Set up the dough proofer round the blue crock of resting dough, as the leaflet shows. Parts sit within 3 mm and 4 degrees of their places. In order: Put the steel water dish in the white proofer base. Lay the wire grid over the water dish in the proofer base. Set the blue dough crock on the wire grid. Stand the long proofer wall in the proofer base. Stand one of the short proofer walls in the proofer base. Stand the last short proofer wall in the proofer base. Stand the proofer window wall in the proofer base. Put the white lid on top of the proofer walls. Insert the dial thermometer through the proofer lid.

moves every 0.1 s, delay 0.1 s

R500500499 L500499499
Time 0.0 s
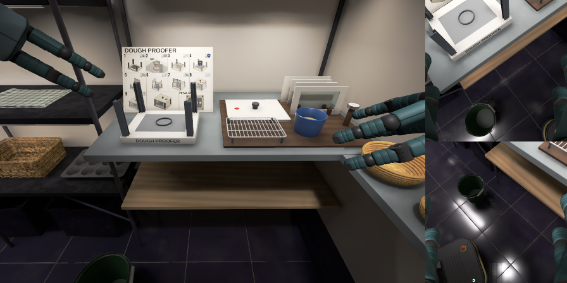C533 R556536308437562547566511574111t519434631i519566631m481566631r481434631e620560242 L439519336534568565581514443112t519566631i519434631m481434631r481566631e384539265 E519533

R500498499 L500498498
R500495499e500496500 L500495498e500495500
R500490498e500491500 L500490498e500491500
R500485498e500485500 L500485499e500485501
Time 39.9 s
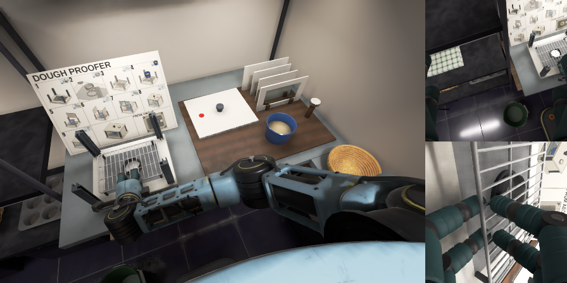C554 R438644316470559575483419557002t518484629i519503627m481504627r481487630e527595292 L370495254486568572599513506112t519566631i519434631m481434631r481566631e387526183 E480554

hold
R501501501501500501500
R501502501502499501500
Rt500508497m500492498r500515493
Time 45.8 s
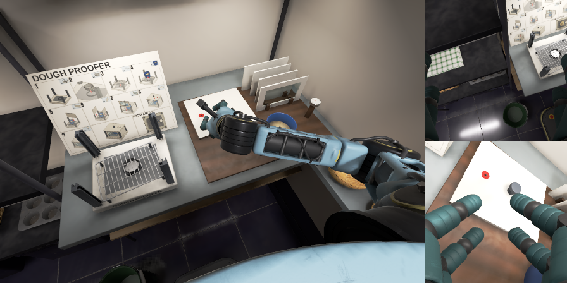C554 R510611353481560577570454554024t518479631i519520631m481520631r481480631e598583294 L370495254487568572599513506112t519566631i519434631m481434631r481566631e387526183 E480554

R562511512496515515500
R555510509497513513500
R545508507497511510500
R529505504498508506500
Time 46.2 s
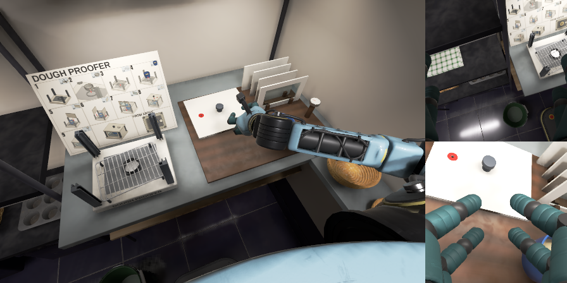C554 R528615357483561578584468544024t518479631i519520631m481520631r481480631e609574288 L370495254486568572599513506112t519566631i519434631m481434631r481566631e386526183 E480554

R515502502499504503500
hold
hold
hold
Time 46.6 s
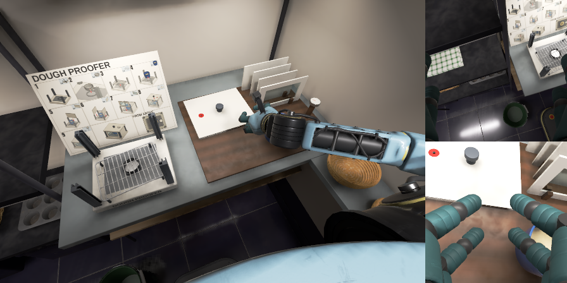C554 R535616359484561578588473539024t518479631i519520631m481520631r481480631e613569285 L370495254486568572599514506112t519566631i519434631m481434631r481566631e386526183 E480554

hold
hold
hold
R501500498
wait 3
R500500499
R498500499500500501500
R494501499499499503500
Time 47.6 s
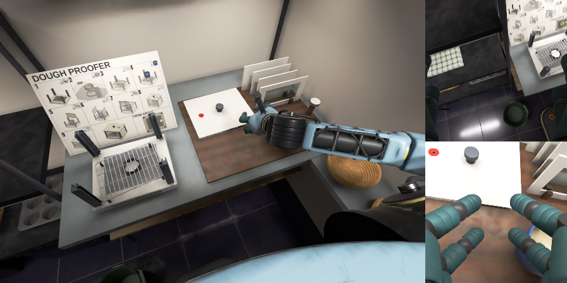C554 R535616359484561578588473539024t518479631i519520631m481520631r481480631e613569285 L370495254486568572599514506112t519566631i519434631m481434631r481566631e386526183 E480554

R488501499498498506500e496515495
R485502500497497509500e494526488
R489503501496499512500e493536479
R500505504496502514500e493540468
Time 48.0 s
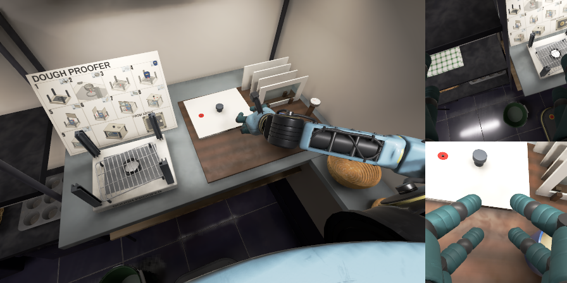C554 R531617359478562575589481542024t518479631i519520631m481520631r481480631e611576282 L370495254486568572599514506112t519566631i519434631m481434631r481566631e386526183 E480554

R518508506497506515500e493540457
R540513507497510513500e494537446
R561518505498514510500e494531439
R577521501499517506500e494523437
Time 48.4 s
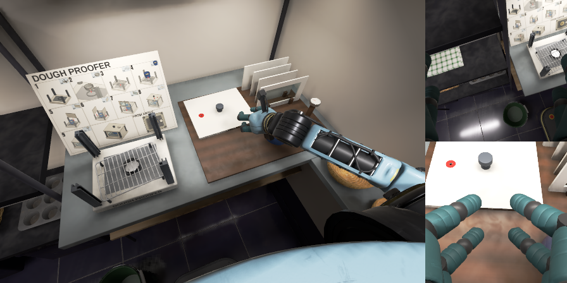C554 R534619360472562574593496538024t518479631i519520631m481520631r481480631e609586272 L370495254486568572599513506112t519566631i519434631m481434631r481566631e387526183 E480554

R583521496499517502500e495514441
R576518492499516499500e495507451
R558513491499512498500e496504464
R535507493
